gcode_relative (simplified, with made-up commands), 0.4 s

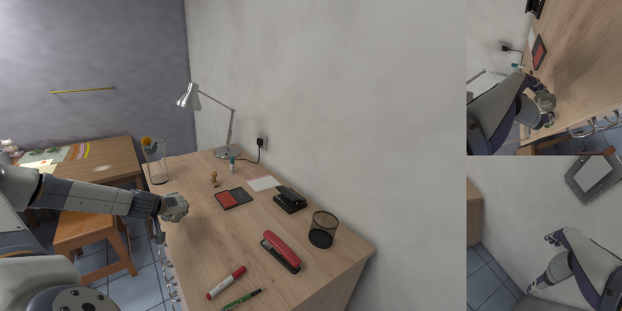R 529 -332 297, 0 0 -100, 100 0 0, 96, tips 15 -12 123, 21 106 124, 4 106 125, -13 107 122, -28 104 102. L 411 594 60, 15 50 -85, -97 25 -2, 33, tips 15 -21 124, 23 -69 125, 6 -70 125, -10 -41 60, -21 -40 55. Head 41 28. Camera 119 60 606, 67 58 -46, 65 -76 0

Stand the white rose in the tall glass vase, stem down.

T2 G91 G1 X3.5 Y9.0 Z63.2 A-6.4 B-9.1 C9.7 S17.0
T2 M100 (middle) 0.0 1.3 0.3
